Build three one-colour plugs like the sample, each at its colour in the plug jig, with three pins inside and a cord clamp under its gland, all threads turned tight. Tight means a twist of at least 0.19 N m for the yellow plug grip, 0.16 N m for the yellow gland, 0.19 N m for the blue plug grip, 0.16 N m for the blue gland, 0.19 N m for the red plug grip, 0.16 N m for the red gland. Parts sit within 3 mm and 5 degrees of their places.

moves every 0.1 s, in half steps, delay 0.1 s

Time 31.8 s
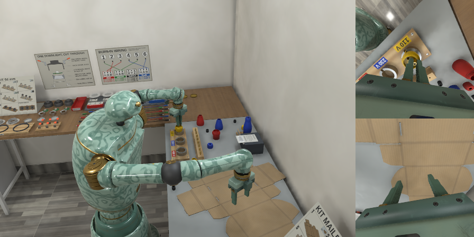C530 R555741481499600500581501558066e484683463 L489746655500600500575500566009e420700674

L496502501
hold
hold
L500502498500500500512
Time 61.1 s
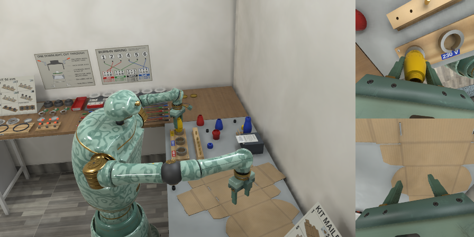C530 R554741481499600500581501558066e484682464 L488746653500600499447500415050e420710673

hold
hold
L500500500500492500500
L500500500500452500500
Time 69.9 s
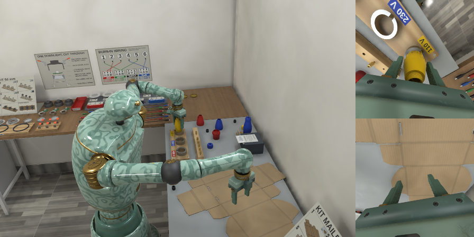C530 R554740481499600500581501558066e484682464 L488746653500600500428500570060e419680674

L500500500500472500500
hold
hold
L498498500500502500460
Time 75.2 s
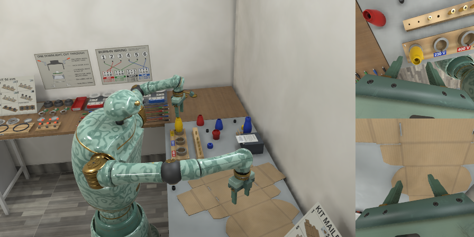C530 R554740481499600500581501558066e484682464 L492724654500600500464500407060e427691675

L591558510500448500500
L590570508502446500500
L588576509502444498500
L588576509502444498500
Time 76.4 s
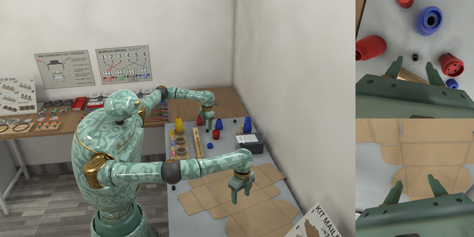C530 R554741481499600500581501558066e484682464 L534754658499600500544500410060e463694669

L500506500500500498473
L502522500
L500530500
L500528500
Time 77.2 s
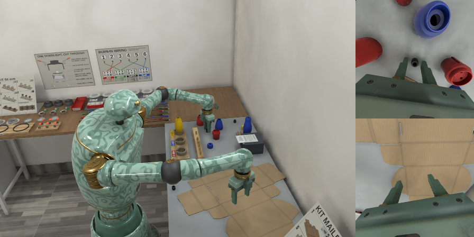C530 R554740481499600500581501558066e484682464 L534760658500600500544500410033e464695669

hold
L500498500500500500467
hold
hold
hold
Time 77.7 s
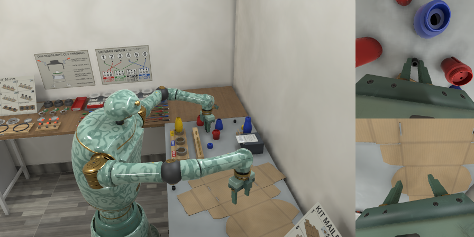C530 R554740481499600500581501558066e484682464 L534760658500600500544500410017e464695669

L498480498500498500500
L494448499500494500500
L475418498500482500500
L449404496500466500500
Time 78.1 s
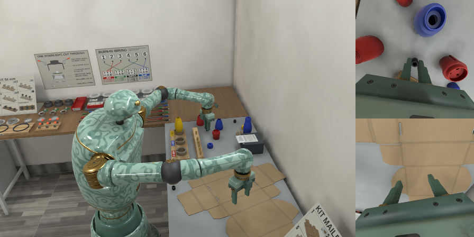C530 R555741481499600500581501558066e484682464 L534756658500600500546500411017e463694670

L422406492500458502500
L401418491500454502500
L391430488500454502500
L385436487499454504500e411498514
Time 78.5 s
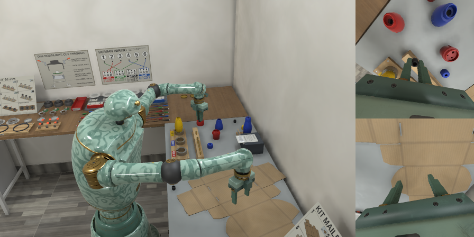C530 R554740481499600500581501558066e484682464 L519737656502600500568499427017e449691674

L385442487499454504500
L389446489499456504500
L407468490499464504500
L436500492498478502500
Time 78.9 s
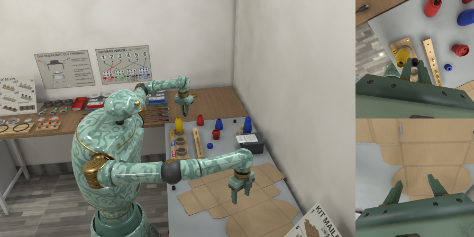C530 R554740481499600500581501558066e484682464 L496724653501600501588499453017e430689676

L463518496498488502500
L484514498
hold
hold
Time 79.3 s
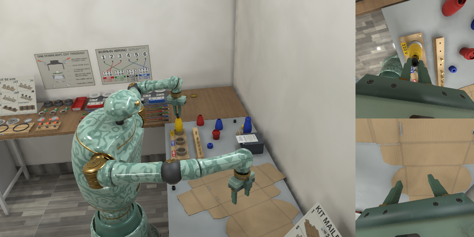C530 R554740481499600500581501558066e484682464 L487726652500600500593500463017e421688675

hold
L502502502
L503504504
L503506504
L501506504
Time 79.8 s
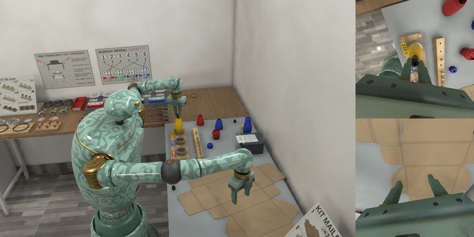C530 R554740481499600500581501558066e484682464 L487726653500600500593500463017e421688675

L500508502
L498512500e498514500
L498516498
L500516500
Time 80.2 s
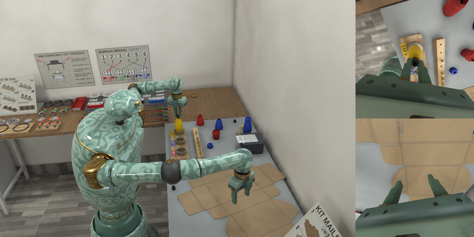C530 R554740481499600500581501558066e484682464 L488728653500600500593500463017e421690675

L500510500
hold
hold
L498500500500500500511
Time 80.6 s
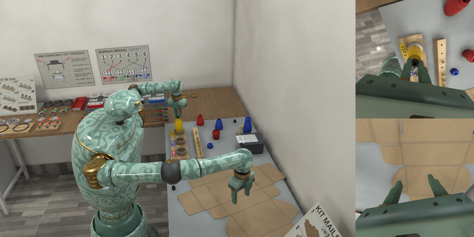C530 R554740481500600500581500558066e484682464 L488730653500600500593500463017e421691675

hold
hold
hold
L500484500
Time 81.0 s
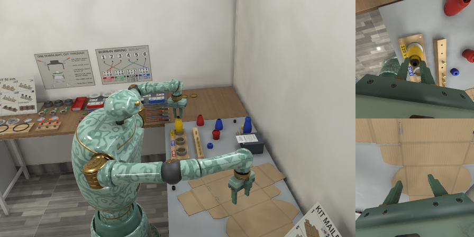C530 R554740481499600500581501558066e484682464 L488731653500600500593500463028e421691675

L500456500
L500450498
L498472498
hold
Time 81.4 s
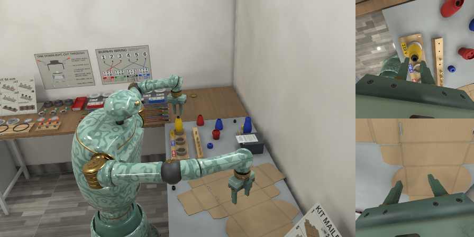C530 R554740481499600500581501558066e484682464 L488723653500600500593500463028e422688675

hold
L500498500
B500502498
B499509493
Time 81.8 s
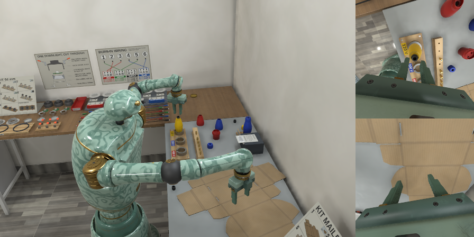C530 R554740481499600500581501558066e484682464 L488723653500600500593500463028e422688675

B499520485
B499530476
B498538470
B498544465
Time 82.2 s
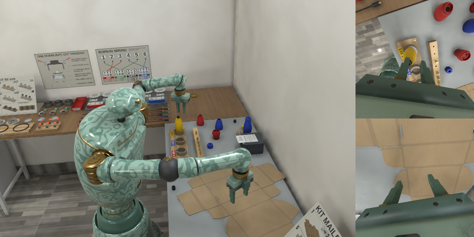C530 R552740482499600500584501554066e482682467 L495723657500600500591500458028e428687681

B498549462
B498551460
B498548462
B498545465
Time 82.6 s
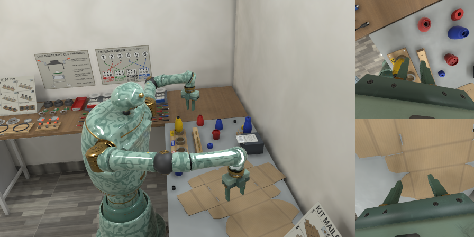C530 R548740485499600500590501544066e477682478 L511723666500600500586500448028e447687696

B498540469
B499532475
B499523483
B499511491
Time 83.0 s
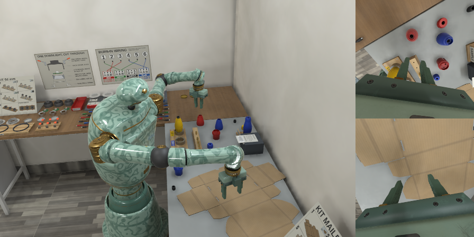C530 R546740487499600500593501537066e473682487 L523723670500600500581500441028e463687707

hold
hold
hold
hold
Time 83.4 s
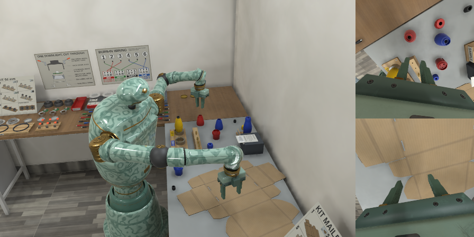C530 R545740487499600500593500536066e473682488 L524723670500600500580500441028e466687708

hold
hold
L526504496500496500521
L558512493500490500500
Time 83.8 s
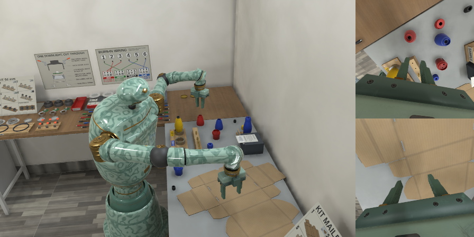C530 R545740487499600500593500536066e473682488 L524723670500600500581500441028e466687708

L587520487500482500500
L603522484500474500500
L611522483500468500500
L613522485502468498500
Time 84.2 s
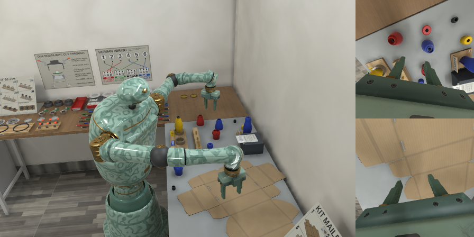C530 R545740487499600500593501536066e473682488 L543727668499600499589501454049e481688705

L613524485502468498500
L615524482502466498500
L615522482502466498500
L615524482502466498500e586512428
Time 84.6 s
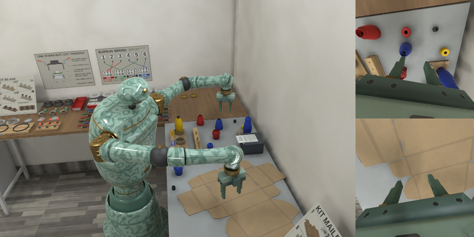C530 R545740487500600500593500536066e473682488 L567732665499600500597501476049e501691695

L613528485501468496500
L607536486501468496500
L581558488502474498500
L557576491502480498500
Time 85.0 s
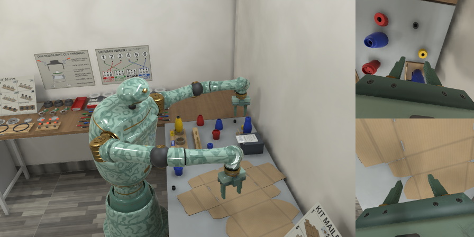C530 R545740487500600500593500536066e473682488 L590739662498600499600502499049e519694678

L530570497501488496500
L510552500
L500528502
hold
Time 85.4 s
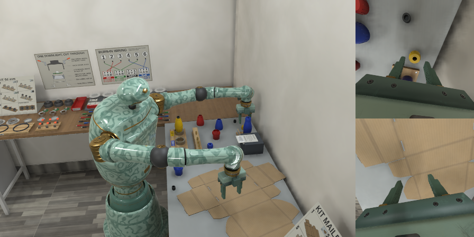C530 R545740487499600500593501536066e473682488 L595752661499600500600501506049e524699670

hold
hold
L498520498
L498542498
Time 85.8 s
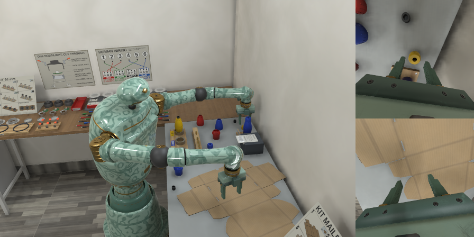C530 R545740487499600500593501536066e473682488 L596753661500600500600500506049e524700670

L500546498
L500532498
L498516500
hold
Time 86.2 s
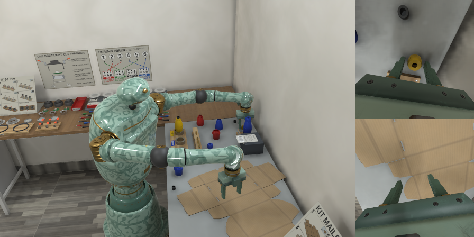C530 R545741487499600500593501536066e473682488 L596762661500600500600500506049e524703669

hold
L500498500
hold
L500498500500500500460
L498498500500500500460
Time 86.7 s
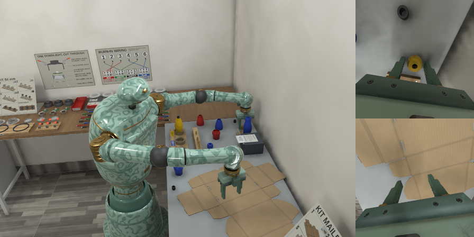C530 R545740487499600500593501536066e473682488 L596762661500600500600500506049e524703669

L498498500500500500460
L498500500500500500490
L500494500500500500490
L500472500500500500490
